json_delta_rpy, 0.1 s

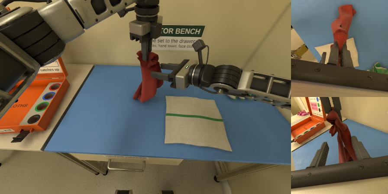R 482 -51 1040, 57 77 -27, 80 -59 1, 55. L 519 -4 1075, 1 0 -100, 80 -59 0, 6. Base. Head 0 48. Camera 119 0 1295, 67 0 -74, 0 -100 0

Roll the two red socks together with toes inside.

{"right": {"rotation": {"roll": 0.0, "pitch": 0.2, "yaw": 0.0}, "grip": 0.23}, "left": {"position": {"x": -5.4, "y": -7.8, "z": -1.2}, "grip": 0.04}}
